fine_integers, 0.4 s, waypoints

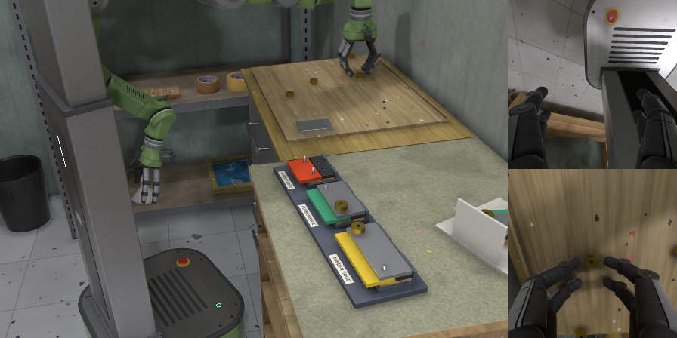R 677 -123 898, 0 0 -100, -91 41 0, 33, tips 19 -24 146, 18 25 146, -18 25 147, -18 -24 147. L 59 189 552, -42 0 -91, 0 -100 0, 126, tips 18 74 147, 18 -74 147, -18 -74 147, -18 74 147. Base. Camera -379 -1274 1465, 44 74 -50, 84 -53 -5
67747,-12320,89771,16999,-26368,13,3304,1850,-2425,14631,1842,2479,14638,-1842,2463,14658,-1842,-2441,14669,5922,18937,55187,-30669,2,6784,12610,1842,7400,14657,1842,-7407,14654,-1842,-7406,14654,-1842,7408,14654,0,0,0

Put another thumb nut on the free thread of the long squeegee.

67806,-12323,89085,17022,-26386,42,3311,1851,-2432,14630,1842,2488,14633,-1842,2472,14653,-1842,-2450,14664,5921,18943,55184,-30659,-3,6775,12610,1843,7400,14657,1842,-7408,14654,-1842,-7407,14654,-1842,7408,14653,-1,-1,-2
